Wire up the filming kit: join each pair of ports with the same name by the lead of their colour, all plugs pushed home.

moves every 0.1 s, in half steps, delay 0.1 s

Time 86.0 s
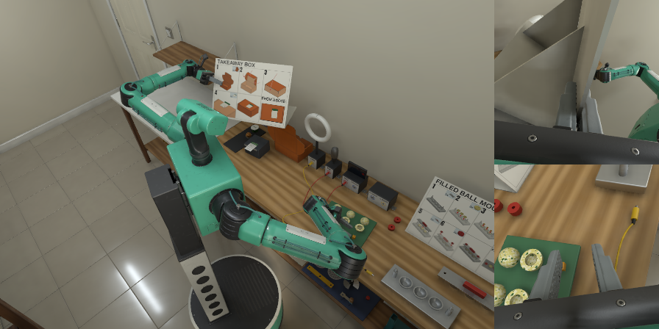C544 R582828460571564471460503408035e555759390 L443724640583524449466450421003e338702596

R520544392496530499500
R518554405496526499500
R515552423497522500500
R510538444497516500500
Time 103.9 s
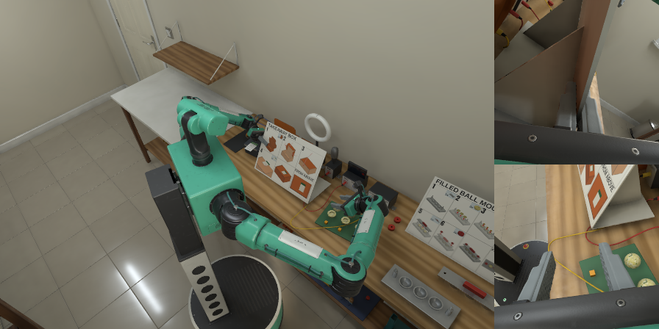C544 R567794486446555564577500564051e549744373 L495815614555520419434451443003e390752636

hold
hold
L500496500
hold
L500498500500498500500
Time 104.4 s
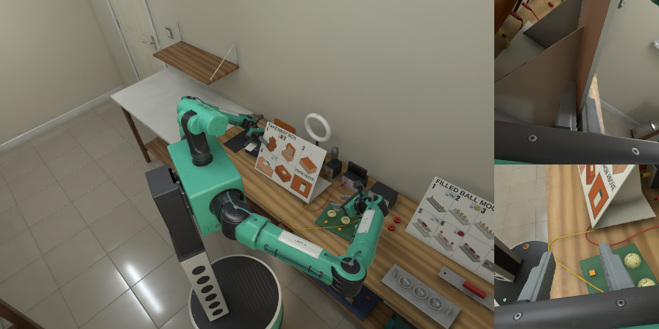C544 R567794486446555564577500564051e549744373 L495815614556519419434451443003e390752636

L498502499502498501500
L498504499
L500504500502498501500
hold
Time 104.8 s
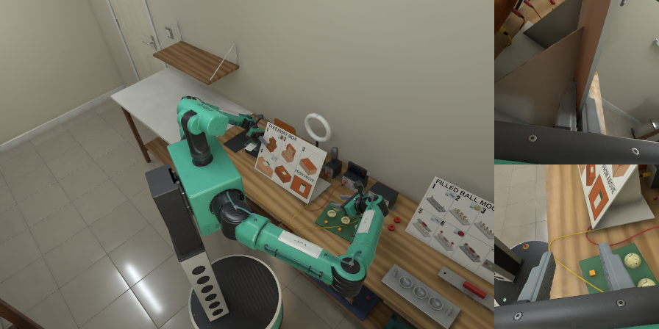C544 R567794486446555564577500564051e549744373 L495816614555521420435451442003e390752636

L498500499503500502532
L498500499
hold
hold
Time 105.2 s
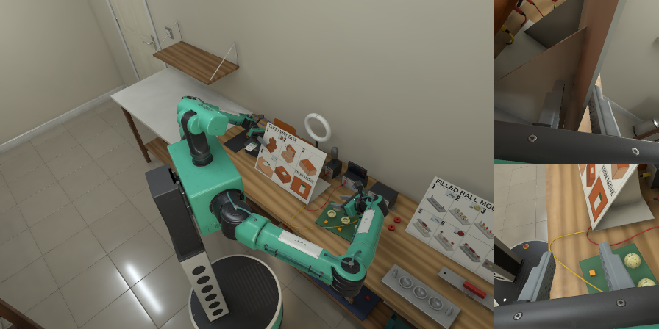C544 R567794486446555564577500564051e549744373 L495816614555523420435451442035e390752636

L496498499500500500503
L485492518
L470486540500500500506
L454480565
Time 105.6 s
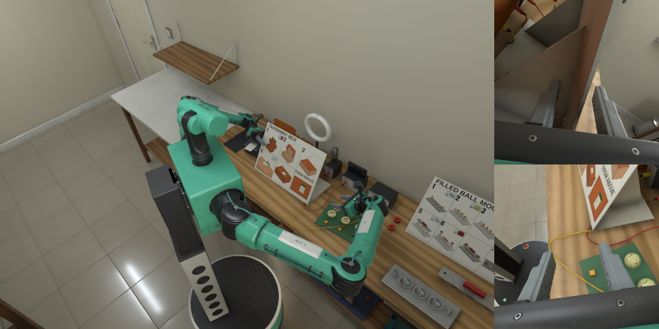C544 R567794486446555564577500564051e549744373 L493815617555523420435451442044e389752636

L445476581502500501500
L443478592510500502500
L446484594520500502500
L454490600528500505500
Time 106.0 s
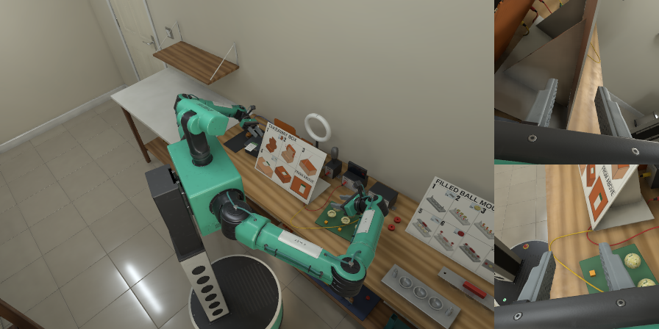C544 R567794486446555564577500564051e549744373 L482811635555528421436453439044e385748635

L466496603533500506500
L494508606535498505500
L523522602537498504500e554520511
L550532596535500505500
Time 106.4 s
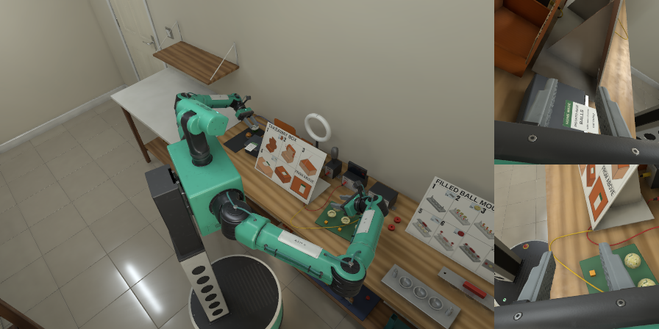C544 R566794486446555564577500564051e549744373 L477812657554547431438466429044e385746636

L563538591535500505500
L566550580535500505500
L563560574537498506495
L553578560537498506500
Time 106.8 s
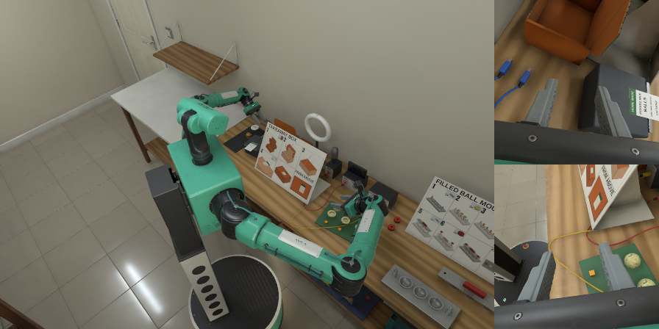C544 R567794486446555564577500564051e549743373 L489822676552565444439482423044e403754638

L544590545535498505495
L533582530529500504500
L524566522523500502500
L513536509513500502500
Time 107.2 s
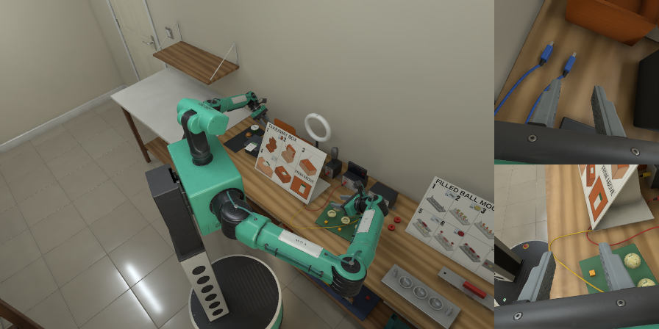C544 R567794486446555564577500564051e549743373 L497839686549577460440497420036e419762636

hold
hold
hold
hold
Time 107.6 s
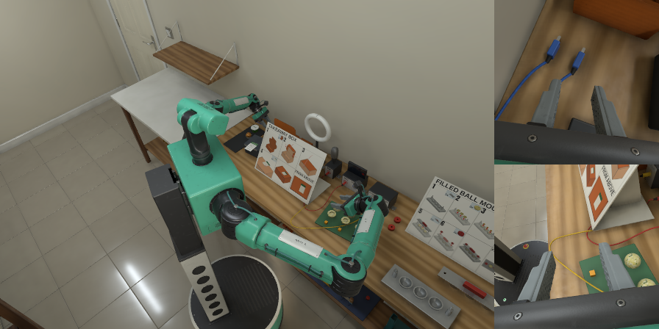C544 R567794486446555564577500564051e549743373 L498842687549579463440500420036e422764635

hold
hold
hold
L500496497
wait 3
L510510490501502498497
L521524481501506498500
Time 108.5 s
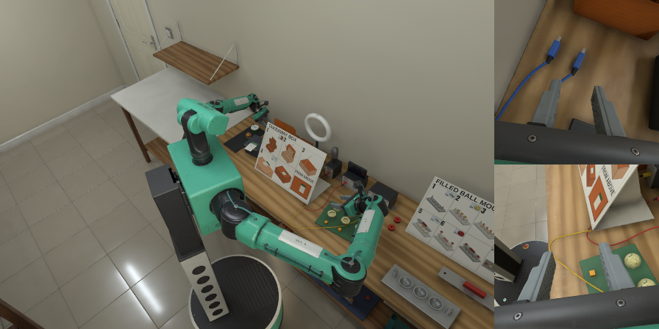C544 R567794486446555564577500564051e549743373 L499842687549579463440500420036e423764635

L533536474501512498495
L537540472500512500500
L530534475500508500500
L514522483
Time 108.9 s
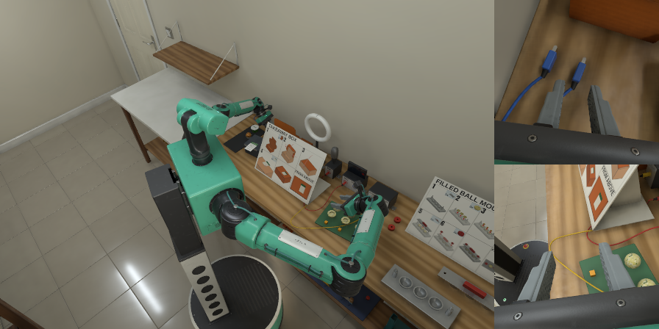C544 R567794486446555564577500564051e549743373 L505850683547579460435500424028e433769632

L504512491
L499506494
L498504496
L498504496
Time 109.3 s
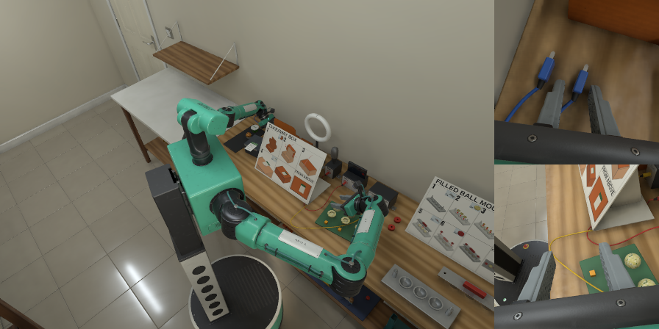C544 R566794486446555564577500564051e549743373 L507854681547579460434500425028e438772629

L500502497e512504494
Le510504497
hold
L500502497500500500472
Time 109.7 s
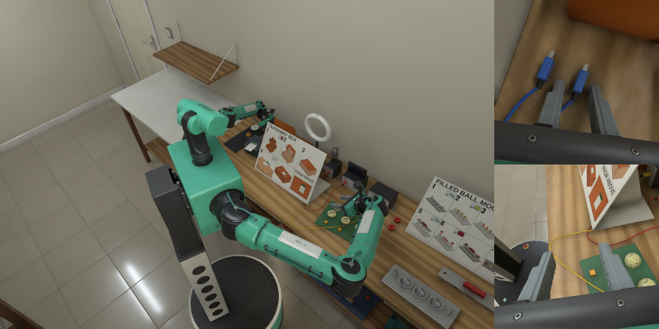C544 R567794485446555564577500564051e549744373 L507854681547579460434500425028e439773629

hold
hold
R498498499 L497502493
hold
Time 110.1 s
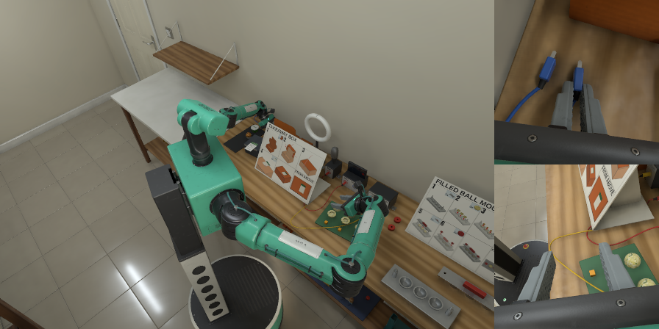C544 R567794486446555564577500564051e549744373 L507854681547579460434500425009e440773629

hold
hold
L497474490498498499500
L496442488498496496500
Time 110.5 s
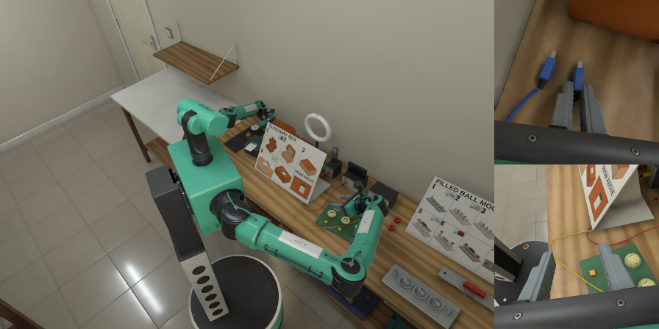C544 R567794486446555564577500564051e549744373 L507854681547579460434501425009e440773629

L492402490496496492500
L494378488495494489500
L495368487492494490500
L496366488492494490500
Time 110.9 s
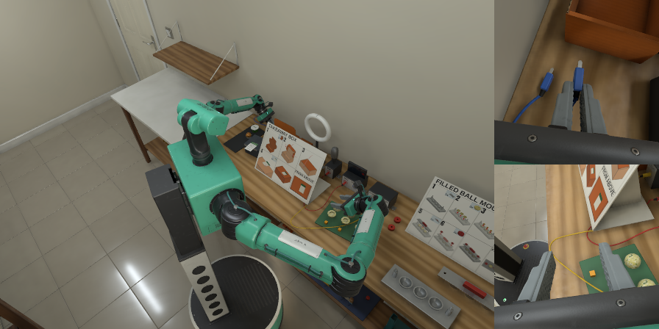C544 R566794486446555564577500564051e549744373 L507837680551576460437502423009e421762636

L495368489492494490500
L492368490492494490500e449450506
L490368490492494490500e452452503
L487370491492494490500e456456501
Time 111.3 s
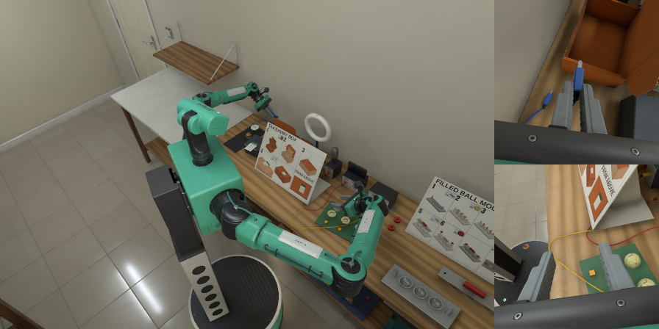C544 R567794486446555564577500564051e549743373 L506806678559569458441502419009e404748639

L486372492492494490500
L487368494494494488500
L486372492495494489500
L486370492494494491500
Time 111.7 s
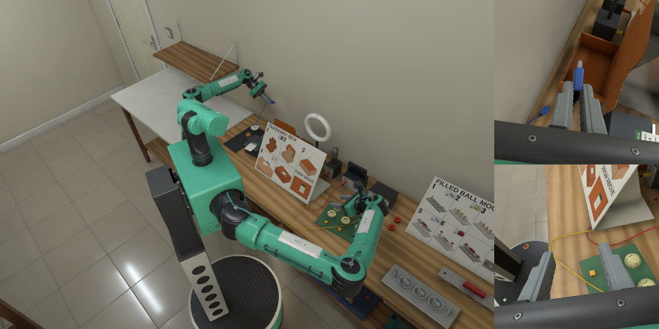C544 R567794486446555564577500564051e549744373 L503779677566562459445503416009e395741638

L486372492492494490500
L486372492492494490500
L485370494494492491500
L486372492494494491500
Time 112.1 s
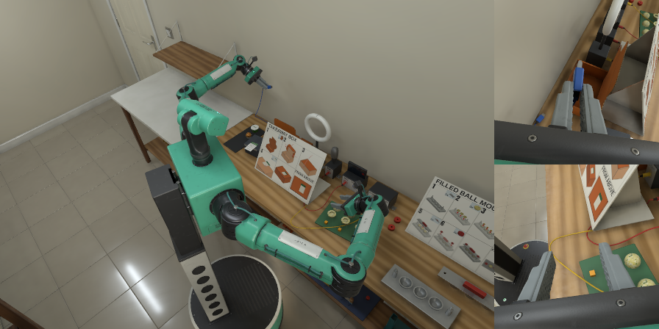C544 R567794486446555564577500564051e549744373 L500752676572556459450502414009e390737637

L486370492495494489500
L486370492494494488500
L485370494492494490500e516480502
L487374494494494491500e522476503
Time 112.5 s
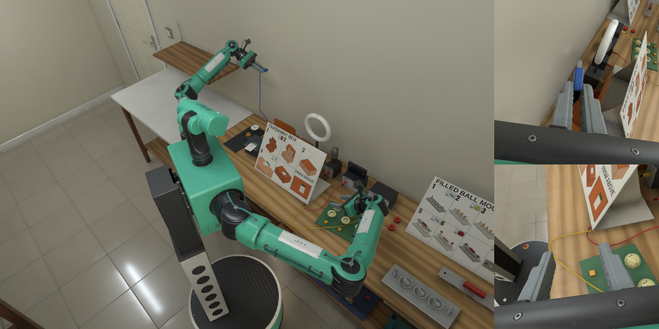C544 R567794486446555564577500564051e549744373 L498728675578549460453502412009e391735637

L486372492495492489500e524472504
L482370490495492489500
L475372487495494489500
L469376481494494491500
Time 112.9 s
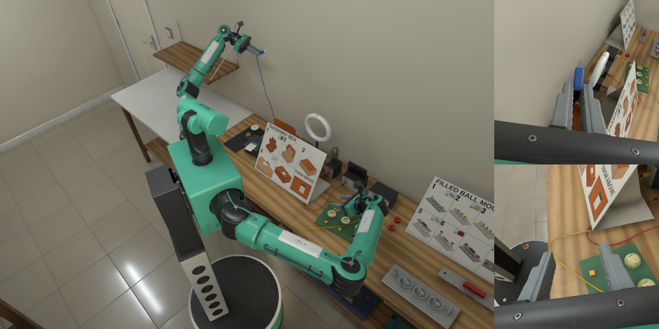C544 R567794486446555564577500564051e549744373 L494702674583542462458501409009e395729638

L460382474496494492500
L448386466497496493500
L437396458499496494500
L428408449499496494500
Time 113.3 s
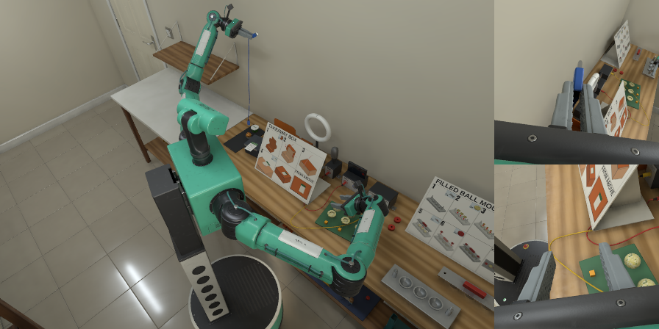C544 R567794486446555564577500564051e549744373 L486677669586536464461501408009e398724638

L416434439499498494500
L407460430496498495500
L404486425496498495500
L400504420498498496500
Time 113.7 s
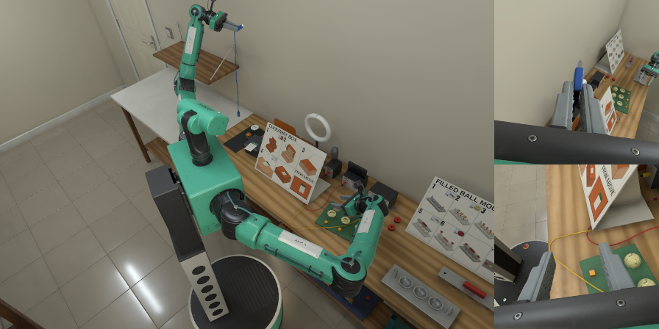C544 R567794486446555564577500564051e549744373 L470663657588532466464501407009e390723637

L403516419498498496500
L406520422498498496500
L421516432498500496500e427540471
L441510449500500497500e455528478
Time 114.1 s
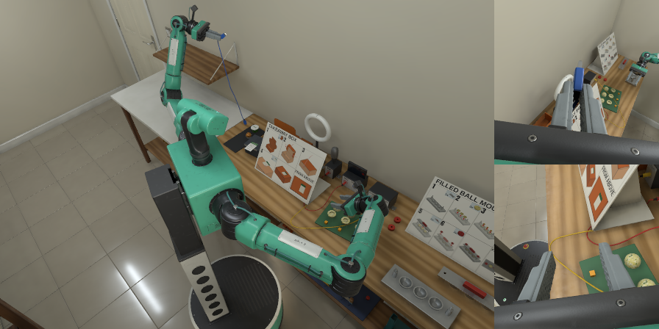C544 R567794486446555564577500564051e549744373 L449665641590529468467501406009e370733630

L471506472e479514488
L491502489e495502497
Le502500501
hold
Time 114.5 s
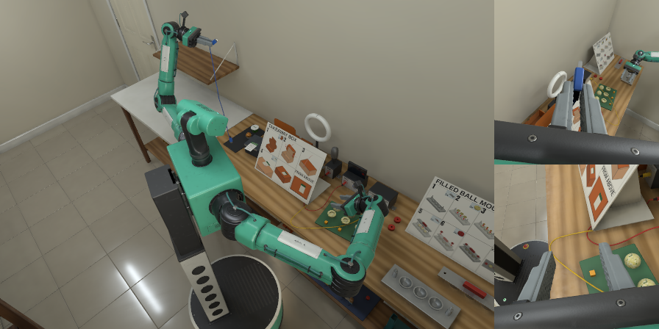C544 R567794486446555564577500564051e549744373 L441667634591528468467501406009e364736627

hold
hold
hold
L495498497
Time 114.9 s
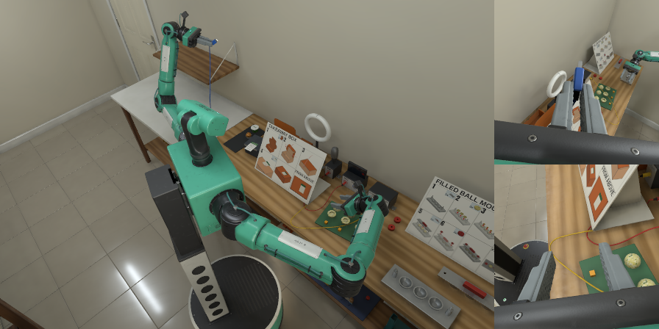C544 R567794486446555564577500564051e549744373 L441667635591528468467501406009e364737627

hold
hold
hold
hold
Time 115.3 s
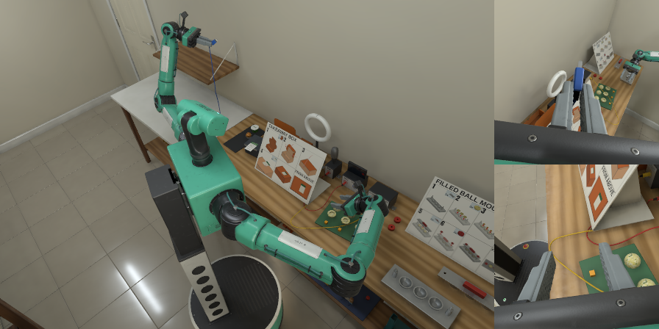C544 R567794486446555564577500564051e549744373 L441667635591528468467501406009e364737627

hold
hold
hold
hold
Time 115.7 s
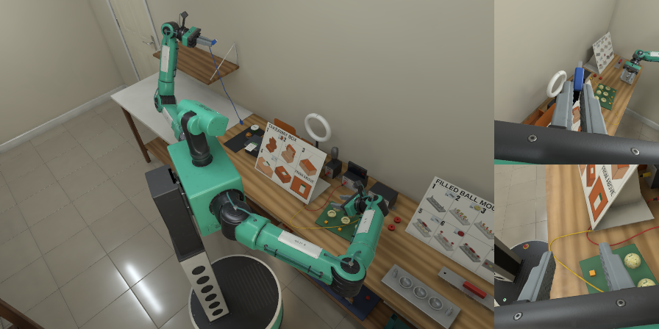C544 R567794486446555564577500564051e549744373 L441667635591528468467501406009e364737627

hold
hold
hold
hold
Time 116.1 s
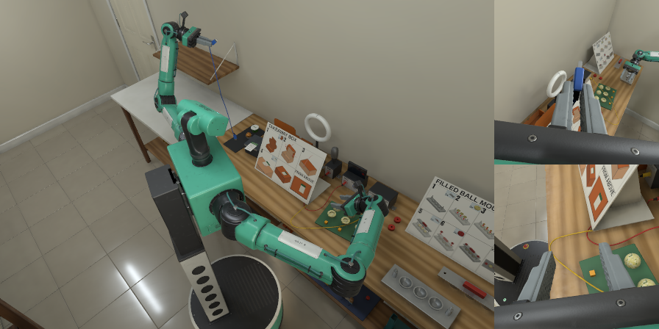C544 R567794486446555564577500564051e549744373 L441667635591528468467501406009e364737627

hold
hold
hold
hold
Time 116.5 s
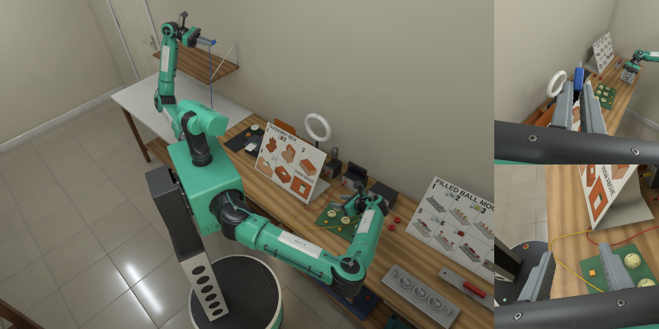C544 R567794486446555564577500564051e549744373 L441667635591528468467501406009e364737627

hold
hold
hold
hold
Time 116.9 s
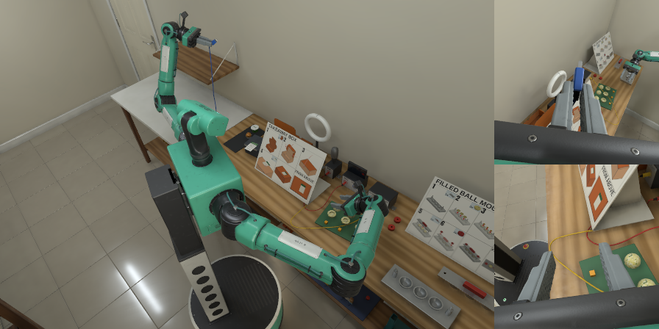C544 R567794486446555564577500564051e549744373 L441667635591528468467501406009e364737627

hold
hold
hold
hold
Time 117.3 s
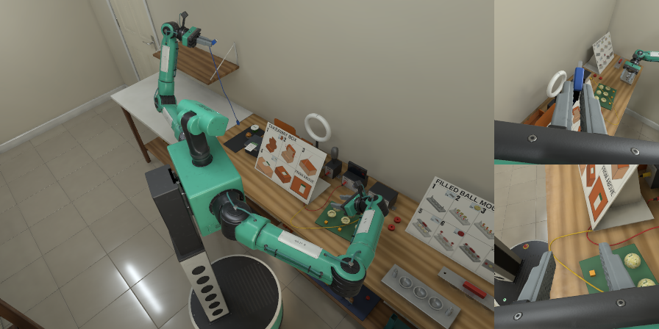C544 R567794486446555564577500564051e549744373 L441667635591528468467501406009e364737627

hold
hold
hold
hold
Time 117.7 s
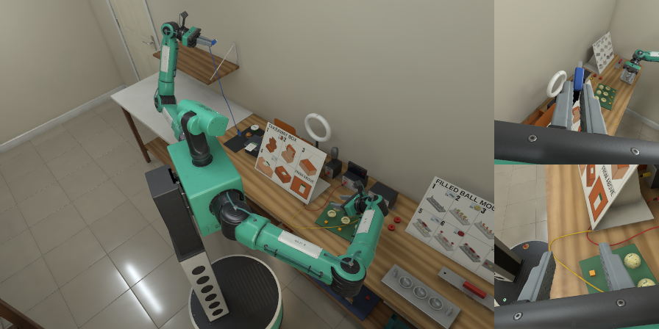C544 R567794486446555564577500564051e549744373 L441667635591528468467501406009e364737627

hold
hold
hold
hold
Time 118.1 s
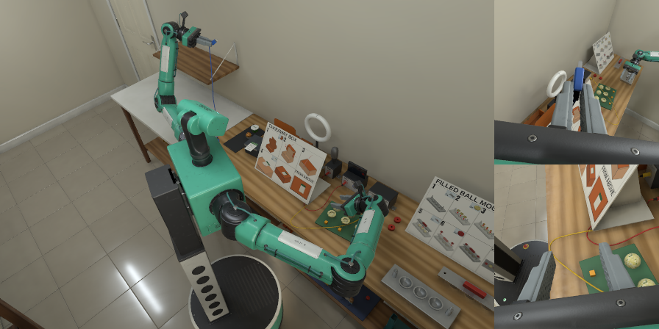C544 R567794486446555564577500564051e549744373 L441667635591528468467501406009e364737627

hold
hold
hold
hold
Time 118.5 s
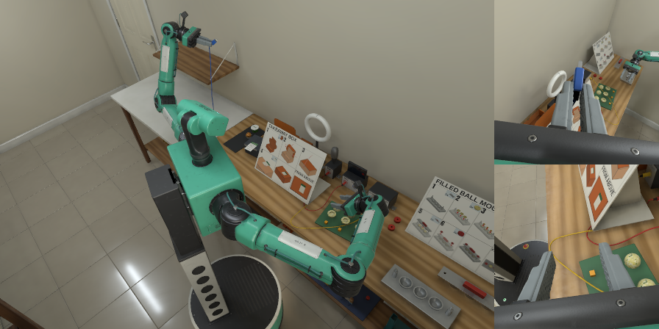C544 R567794486446555564577500564051e549744373 L441667635591528468467501406009e364737627

hold
hold
hold
hold
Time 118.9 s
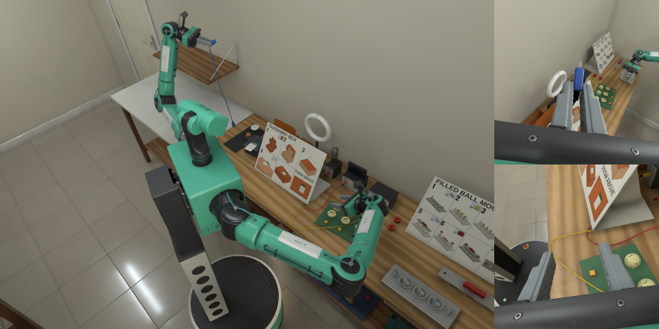C544 R567794486446555564577500564051e549744373 L441667635591528468467501406009e364737627

hold
hold
hold
hold
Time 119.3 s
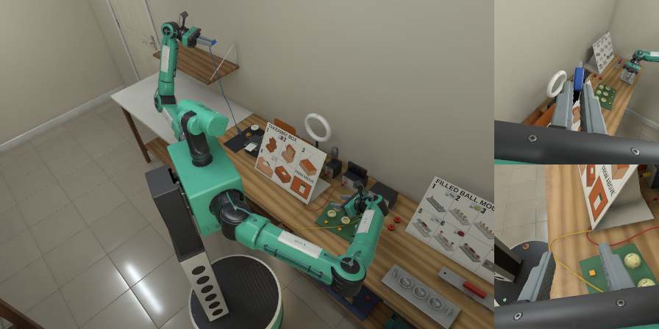C544 R567794486446555564577500564051e549744373 L441667635591528468467501406009e364737627

hold
hold
hold
hold
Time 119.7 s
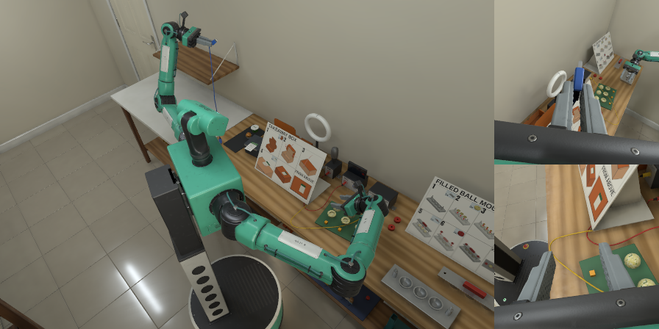C544 R567794486446555564577500564051e549744373 L441667635591528468467501406009e364737627

hold
hold
hold
hold
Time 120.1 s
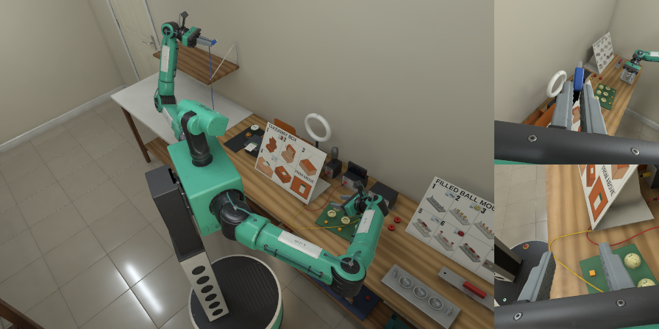C544 R567794486446555564577500564051e549744373 L441667635591528468467501406009e364737627

hold
hold
hold
hold
